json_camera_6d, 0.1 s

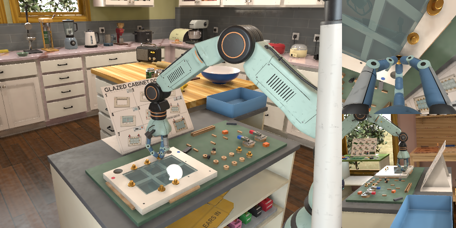R -44 154 1095, 1 94 33, -63 -25 74, 7, tips 0 -12 146, 10 6 146, -10 6 146. Base. Camera 586, 0 -94 -35
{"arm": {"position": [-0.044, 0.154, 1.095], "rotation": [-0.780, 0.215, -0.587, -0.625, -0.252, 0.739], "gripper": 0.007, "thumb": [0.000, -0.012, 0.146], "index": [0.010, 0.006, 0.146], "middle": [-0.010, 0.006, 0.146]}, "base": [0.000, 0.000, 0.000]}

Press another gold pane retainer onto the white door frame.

{"arm": {"position": [-0.044, 0.162, 1.098], "rotation": [-0.780, 0.215, -0.587, -0.625, -0.252, 0.739], "gripper": 0.000, "thumb": [0.000, -0.004, 0.142], "index": [0.000, 0.000, 0.140], "middle": [0.000, 0.000, 0.141]}, "base": [0.000, 0.000, 0.000]}
